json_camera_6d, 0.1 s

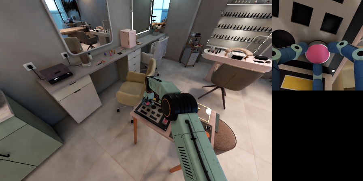R 106 113 839, -1 73 68, -66 -51 54, 38, tips 0 -28 146, 24 14 146, -23 13 146. Base. Camera 689, 0 -73 -69
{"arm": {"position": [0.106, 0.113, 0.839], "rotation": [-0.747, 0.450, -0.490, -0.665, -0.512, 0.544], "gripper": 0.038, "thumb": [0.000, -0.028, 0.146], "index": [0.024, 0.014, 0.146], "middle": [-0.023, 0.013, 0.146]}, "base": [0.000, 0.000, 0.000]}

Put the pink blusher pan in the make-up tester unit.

{"arm": {"position": [0.106, 0.115, 0.840], "rotation": [-0.747, 0.450, -0.490, -0.665, -0.512, 0.543], "gripper": 0.024, "thumb": [0.000, -0.019, 0.143], "index": [0.012, 0.006, 0.141], "middle": [-0.010, 0.006, 0.141]}, "base": [0.000, 0.000, 0.000]}
